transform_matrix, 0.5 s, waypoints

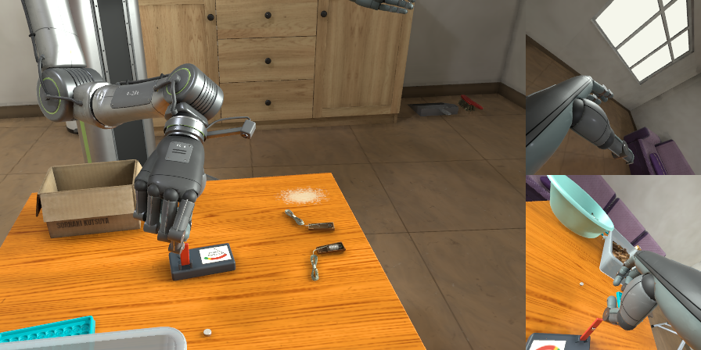R 668 -461 112, 4 -29 -96, 58 -77 26, 13, tips 20 34 128, 21 77 130, 7 52 88, -12 48 79, -25 46 71. L 547 472 355, 74 -67 -6, -67 -74 8, 114, tips 18 13 147, 25 -124 148, 5 -124 149, -15 -125 145, -33 -123 122. Camera 1116 -834 546, -54 69 -48, 79 61 -1
right matrix: 0.813 0.580 0.041 0.668 0.566 -0.772 -0.289 -0.461 -0.136 0.258 -0.956 0.112; gripper: 0.013; thumb: 0.020 0.034 0.128; index: 0.021 0.077 0.130; middle: 0.007 0.052 0.088; ring: -0.012 0.048 0.079; little: -0.025 0.046 0.071
left matrix: 0.103 -0.669 0.736 0.547 0.019 -0.738 -0.674 0.472 0.994 0.083 -0.064 0.355; gripper: 0.114; thumb: 0.018 0.013 0.147; index: 0.025 -0.124 0.148; middle: 0.005 -0.124 0.149; ring: -0.015 -0.125 0.145; little: -0.033 -0.123 0.122

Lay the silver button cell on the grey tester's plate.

right matrix: 0.342 0.934 0.106 0.711 0.879 -0.279 -0.386 -0.478 -0.331 0.225 -0.916 0.107; gripper: 0.010; thumb: 0.020 0.035 0.128; index: 0.021 0.076 0.129; middle: 0.007 0.051 0.089; ring: -0.012 0.048 0.078; little: -0.025 0.046 0.070
left matrix: 0.102 -0.669 0.736 0.547 0.018 -0.738 -0.674 0.472 0.995 0.082 -0.063 0.355
